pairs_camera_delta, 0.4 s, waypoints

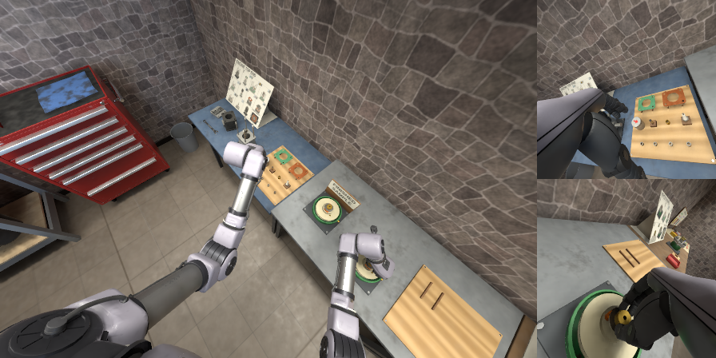R 435 349 746, 0 47 88, 84 47 -25, 19, tips 14 29 124, 22 63 125, 5 63 124, -12 43 56, -28 40 51. L -47 -64 780, 0 48 88, -36 82 -45, 96, tips 15 12 123, 26 -105 124, 5 -106 125, -16 -106 122, -40 -102 103. Base. Camera 897, 0 -48 -88

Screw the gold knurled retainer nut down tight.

R: position x=+0 y=+0 z=-1 rotation rx=-1.0 ry=+18.7 rz=+33.2 grip=-15 thumb thumb_x=+3 thumb_y=+16 thumb_z=-5 index index_x=-1 index_y=-8 index_z=-3 middle middle_x=+0 middle_y=-5 middle_z=-2 ring ring_x=+0 ring_y=+0 ring_z=+0 little little_x=+0 little_y=+0 little_z=+0 | L: position x=+0 y=+0 z=+0 rotation rx=-0.1 ry=+0.0 rz=+0.0 | base forward=+0 left=+0 turn_left=+0.0
